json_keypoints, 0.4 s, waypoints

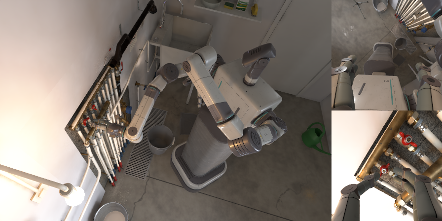R 814 -240 1238, 71 -71 0, -45 -45 -77, 29, tips 0 -24 145, 12 23 147, -12 23 147. L 335 -62 1435, 0 0 -100, 0 -100 0, 126, tips 0 75 145, 12 -74 147, -12 -74 147. Camera 833 389 2225, -34 -44 -83, -87 49 9
{"right": {"points": [729.4, -155.6, 1237.5, 825.3, -229.4, 1256.7, 803.2, -251.5, 1218.5], "thumb": [0.0, -23.7, 145.2], "index": [11.5, 22.7, 146.6], "middle": [-11.5, 22.7, 146.8]}, "left": {"points": [335.0, -61.5, 1555.5, 334.8, -134.9, 1435.7, 334.6, 11.2, 1435.2], "thumb": [0.0, 75.1, 145.4], "index": [11.5, -74.0, 146.6], "middle": [-11.5, -74.0, 146.5]}}

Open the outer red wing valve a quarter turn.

{"right": {"points": [752.5, -163.2, 1236.7, 846.8, -238.5, 1257.8, 828.4, -257.1, 1216.1], "thumb": [0.0, -23.6, 145.1], "index": [11.5, 22.5, 146.4], "middle": [-11.5, 21.8, 146.7]}, "left": {"points": [334.9, -61.6, 1555.7, 334.7, -135.0, 1435.9, 334.5, 11.1, 1435.5]}}
